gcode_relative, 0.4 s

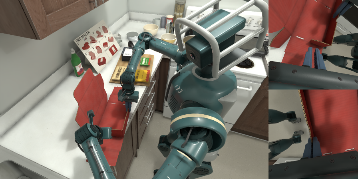R 365 -27 54, -1 18 -98, 100 6 0, 2. L 419 181 107, -2 -55 -83, -97 -18 14, 8. Base. Camera 170 554 788, 19 -70 -69, -97 -23 -3

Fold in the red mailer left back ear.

T1 G91 G1 X0.0 Y0.0 Z0.0 A0.0 B0.0 C0.0 S0.0
T2 G91 G1 X58.8 Y38.9 Z-9.9 A-5.5 B0.5 C9.5 S50.4
